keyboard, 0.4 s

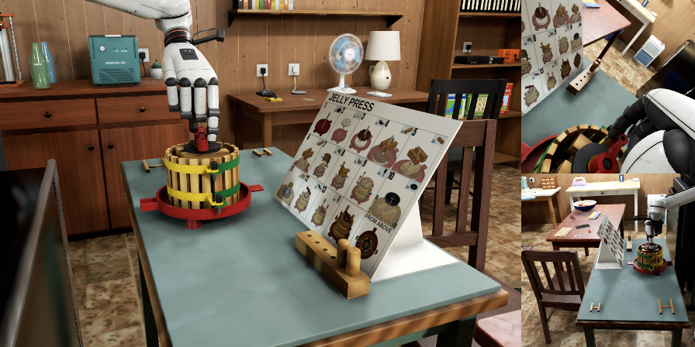R -132 211 955, 0 100 0, 41 0 -91, 71, tips 20 3 176, 22 130 178, 9 62 105, -14 57 94, -30 56 84. Base. Camera 414, 0 31 95, 100 0 0

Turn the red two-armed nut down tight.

> r8 q8 z11 thumb -1 -7 0 index 0 6 -1
